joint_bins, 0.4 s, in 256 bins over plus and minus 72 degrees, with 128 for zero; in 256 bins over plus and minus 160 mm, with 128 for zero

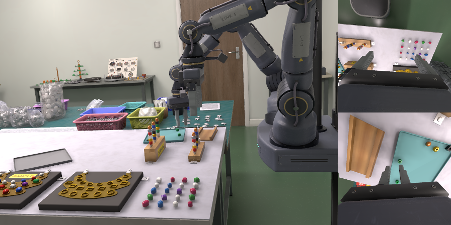R joints -37 47 -38 93 10 50 66, 499 -133 917, 0 0 -100, 90 43 0, 23. L joints -6 0 -14 105 -21 73 -2, 363 330 1079, 0 0 -100, 0 100 0, 110. Torso joints 525. Base. Camera 208 1390 1297, 22 -95 -21, -98 -20 -8

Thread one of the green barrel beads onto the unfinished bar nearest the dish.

148 131 133 117 125 130 104 53 128 128 128 128 128 128 128 255 128 128 128 128
